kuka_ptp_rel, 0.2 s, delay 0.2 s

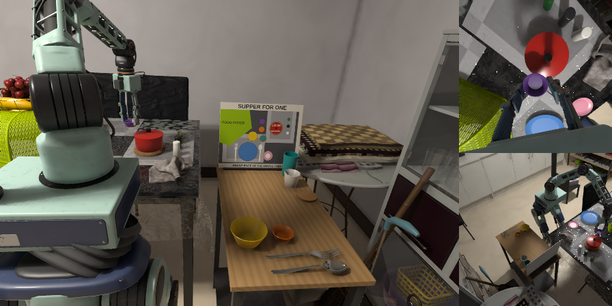R joints -26 51 -37 77 31 63 20, 619 42 904, -2 0 -100, -57 -82 1, 57. Torso joints 339. Base. Camera -494 -247 1248, 91 -12 -41, -10 -99 6

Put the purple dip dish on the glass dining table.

PTP_REL {A1 1.53, A2 6.32, A3 1.07, A4 -11.52, A5 0.31, A6 3.93, A7 4.65}
GRIP(44.4)
